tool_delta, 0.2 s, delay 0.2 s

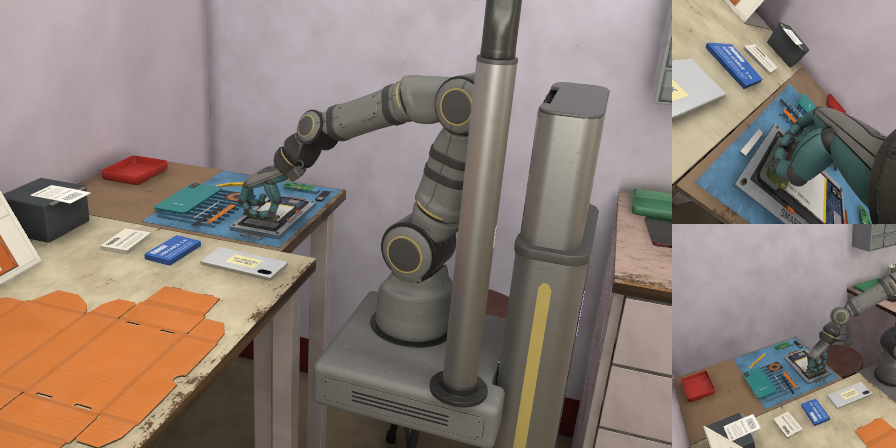R -131 552 1324, -5 100 -2, -94 -4 34, 0, tips 14 30 90, 15 48 92, 6 36 58. Base. Camera 581, 1 39 92, 100 -3 0

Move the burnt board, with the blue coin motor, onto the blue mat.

R473515495500500500500t500503499i501497498m500500500 B500500500
